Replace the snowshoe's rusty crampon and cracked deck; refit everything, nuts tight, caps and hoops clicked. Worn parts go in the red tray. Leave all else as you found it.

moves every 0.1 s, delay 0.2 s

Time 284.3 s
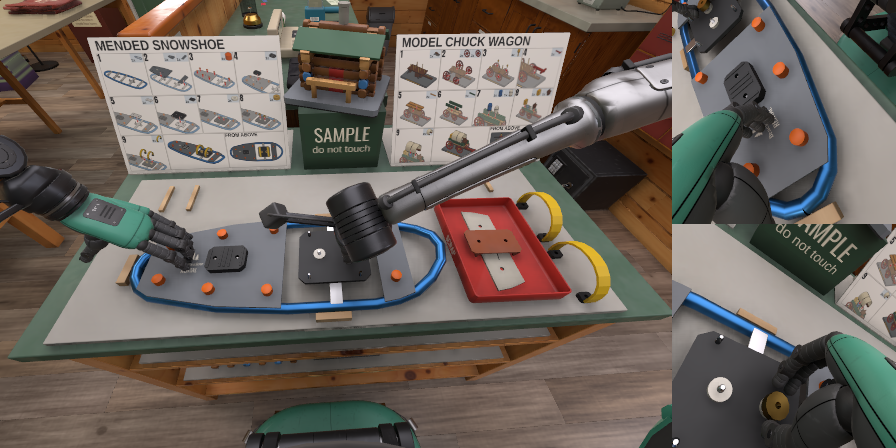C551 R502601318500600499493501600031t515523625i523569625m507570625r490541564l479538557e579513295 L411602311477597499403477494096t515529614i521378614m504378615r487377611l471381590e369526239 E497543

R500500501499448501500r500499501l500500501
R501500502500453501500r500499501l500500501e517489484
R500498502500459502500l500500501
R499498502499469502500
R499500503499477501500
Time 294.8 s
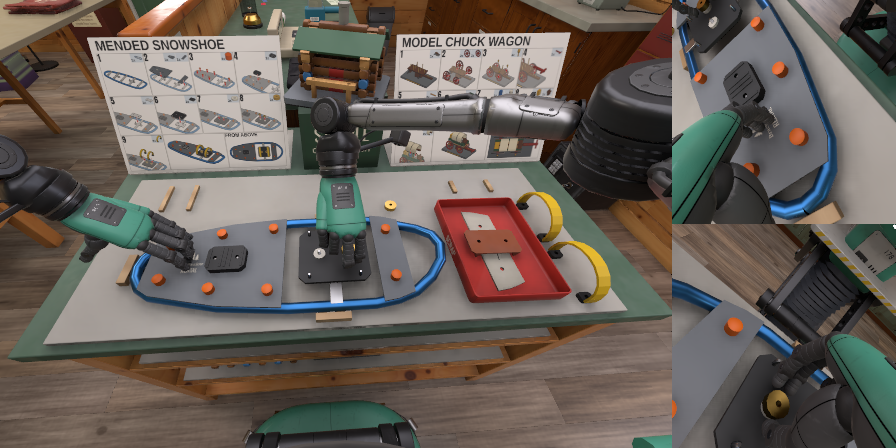C551 R502602318498600499531499405031t515524624i523569625m506570625r490540566l478539559e561533304 L411602311476597500403477494096t515529614i521378614m504378615r487377611l471381590e369527239 E497543

R500500502502445499500e480487501
R500500502501461499500
hold
R500500502501496499500
hold
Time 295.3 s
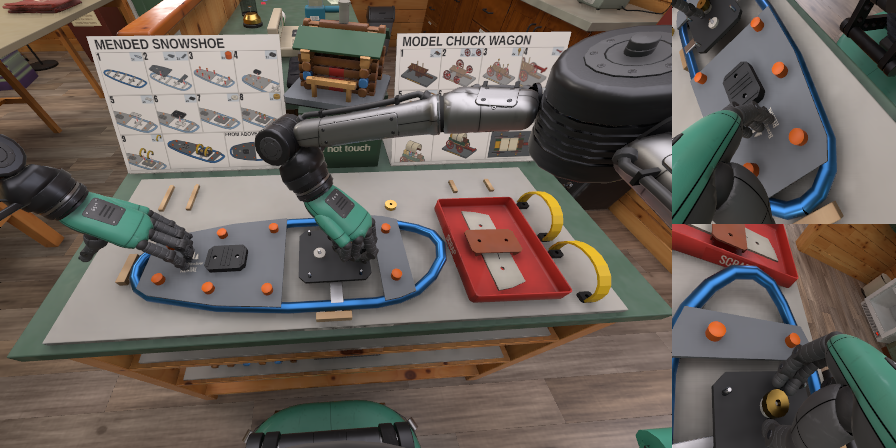C551 R502601318499600498587500451031t515524624i523569625m506570625r490540566l478539559e553529304 L411602311477597500403477494096t515529614i521378614m504377615r487377611l471381590e369527239 E497543

Rt500501500m500498500 Lm500504503
Rt500504500i500497500m500495500
R500500502500501500500m500495500
R500500502500502500500t500504500i500497500m500495500
R500500501500504500500t500503500i500497500m500495500 Lm500504504
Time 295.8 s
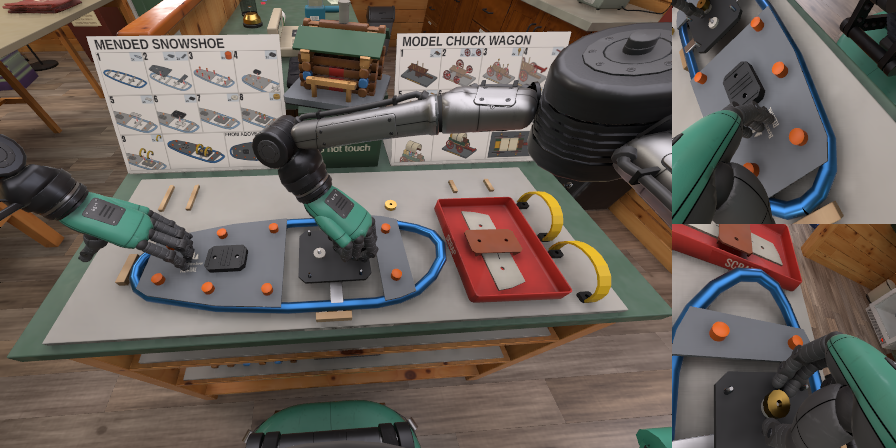C551 R502601318500600499588500452025t515527624i523567625m506566625r490540566l478539559e553529304 L411602311477597500403477494096t515529614i521378614m504377615r487377611l471381590e369527239 E497543

R499500501500518500500t500499501i500497501m500500499
R499500501501537500500t500498500i500497500m500501499e509507500
R499501501500551500500i500495500
R500501501500555500500t501508498i500497499m500495499e524507498
R499501501500556500500t502517496i499493498m499490498r500500497l501500498 Lm500504503
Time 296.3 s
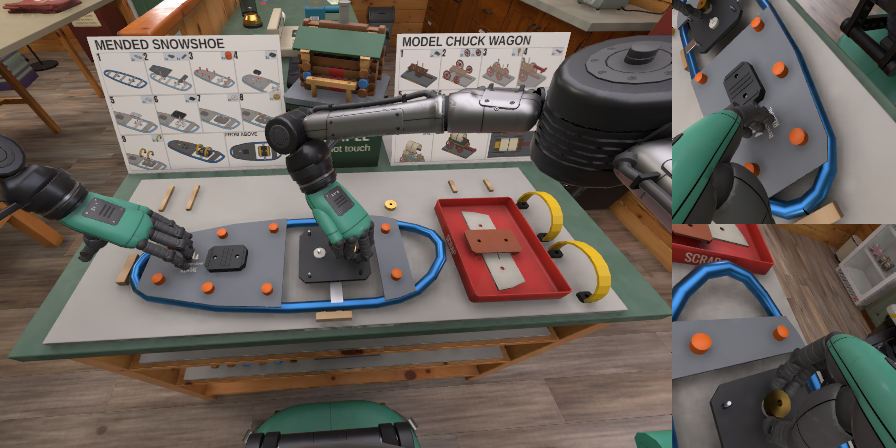C551 R502601318500600500557500418024t515526624i524564626m507566625r490540566l478539559e556532304 L411602311477597500403477494096t515529614i521378614m504378615r487377611l471381590e369527239 E497543

R499501501500556500500t502524492i498490496m499487495e536503494
R499501501500556500500t502521493m499487495r500500497l501500497 Lm500503502
R499501501500556500500t501520493i498490496r500500497e545499487
R499501501500556500500l501500498
R499501502500556500500i498490497r500500497l500500498e546494479
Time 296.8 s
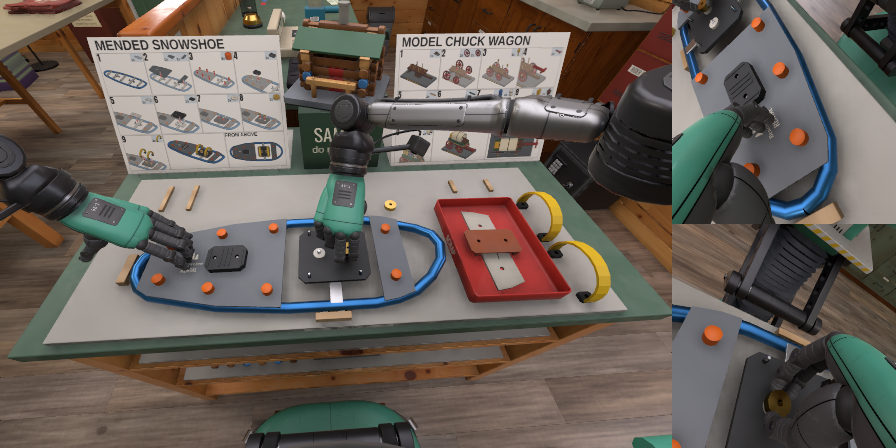C551 R502601318501600500462500408017t516531624i524562625m506563625r490540562l479540556e575533300 L411602311477597500403477494096t515529614i521378614m504378615r487377611l471381590e368527239 E497543

R499501502501556500500t500520493l500500498
R499501502501556500500r500501497l500500498e538486476
R499501502501551501500
R499501503500545501500r500501498l500501498e517473484
R499501503500541500500 Lm501503502
